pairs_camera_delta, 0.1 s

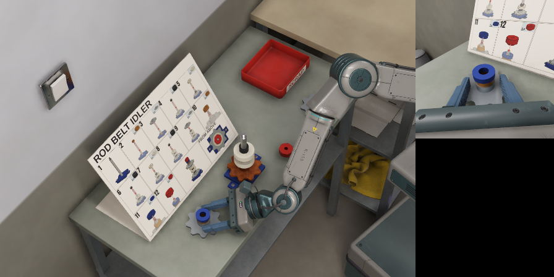R -2 212 1840, -91 26 31, -3 -80 60, 53. Camera 1621, -6 -60 -80

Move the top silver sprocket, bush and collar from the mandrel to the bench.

position x=+0 y=+0 z=+0 rotation rx=+0.2 ry=+0.4 rz=-0.3 grip=+22
